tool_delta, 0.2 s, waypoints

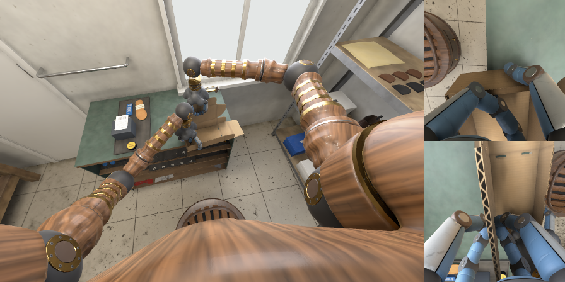R -78 660 574, 0 100 0, -53 1 -85, 6, tips 0 -14 178, 11 0 177, 1 11 177, -10 -3 177. L -157 805 466, -10 99 2, -85 -10 52, 114, tips 0 37 187, -27 1 114, 2 -96 179, -3 -20 172. Base. Camera 840, 0 87 50, 100 0 0

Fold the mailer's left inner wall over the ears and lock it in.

R500502505499500501494t502509495i487500493m493487492r509501495 L505497500503506497478t500481494i502501504m500504501r502501499 B500500500
